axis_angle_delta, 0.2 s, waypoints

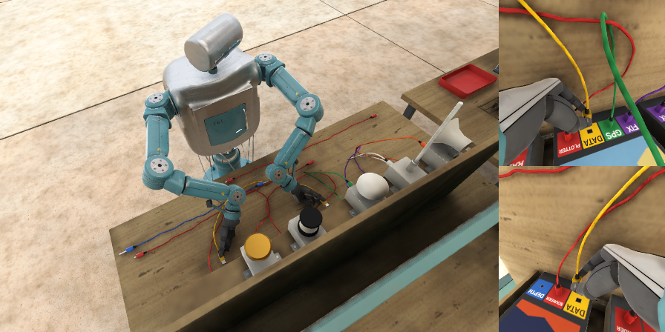R 642 -269 54, 78 -63 -4, -5 0 -100, 2, tips 16 35 124, 17 59 125, 6 45 63. L 643 170 54, 77 64 -4, 0 6 100, 2, tips 13 -34 125, 16 -58 126, 7 -45 63. Base. Camera 967 -254 995, -54 22 -81, 47 88 -7

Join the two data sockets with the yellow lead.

right position: 0.8 0.3 -0.3; rotation: 0.86 -0.02 0.51 0.5; gripper: 0.0; thumb: 0.1 1.4 -0.4; index: 0.2 -1.4 -0.5; middle: 0.0 0.0 0.0
left position: 0.9 1.1 -0.3; rotation: -0.48 -0.03 -0.88 0.4; gripper: 0.0; thumb: 0.3 -1.8 -0.6; index: 0.3 1.8 -0.7; middle: 0.0 0.0 0.0
base: 0.0 0.0 0.0
